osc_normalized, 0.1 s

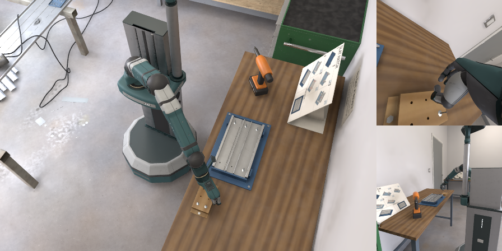R 445 633 73, 4 7 -100, 54 84 8, 5, tips 18 33 106, 18 62 108, 6 43 74. Base. Camera 932 812 1542, -45 -27 -85, -47 88 -3

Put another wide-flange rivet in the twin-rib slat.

[0.070, -0.029, -0.051, 0.007, -0.015, -0.022, 0.90, 0.000, 0.000, 0.000, 0.000, 0.000, 0.000, 0.000, 0.000, 0.000, 0.000, 0.000, 0.000]
